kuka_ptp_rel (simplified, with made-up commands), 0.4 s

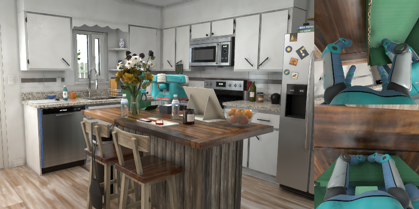R joints 102 39 -107 93 -73 62 112, 469 -126 960, 0 -2 -100, -71 71 -1, 15, tips 0 -14 120, 13 0 120, 0 14 120, -15 0 120. L joints 96 19 -81 100 -98 71 146, 374 -87 1009, 17 -22 -96, 73 68 -3, 88, tips 0 51 123, 50 0 123, 0 -50 123, -50 0 123. Torso joints 489. Base. Camera 2311 2411 1340, -65 -75 -12, -75 66 0

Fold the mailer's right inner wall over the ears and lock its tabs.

R: GRIP(0.8)
R: SET_index({index_x -0.1, index_y -1.0, index_z 0.3})
R: SET_ring({ring_x 0.6, ring_y -1.0, ring_z -0.1})
L: PTP_REL {A1 -0.50, A2 -0.20, A3 -0.50, A4 0.01, A5 -0.68, A6 -0.41, A7 0.21}
L: GRIP(88.0)
L: SET_ring({ring_x 0.4, ring_y 0.0, ring_z -0.9})
